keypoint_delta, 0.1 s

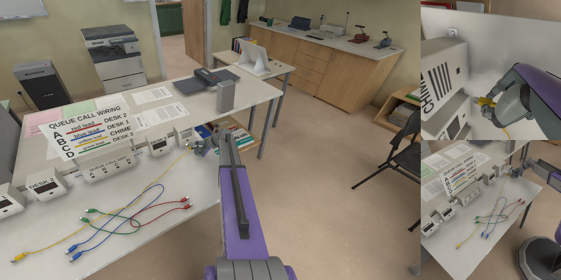R -114 762 797, -100 6 6, 7 99 15, 0, tips 15 37 122, 16 60 122, 7 33 70, -8 29 64, -17 31 57. Base. Camera 829, 0 66 75, 100 0 0

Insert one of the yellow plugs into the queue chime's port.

R511510510502495522501495517t502512496i502487497m500500499r500500499l501500501
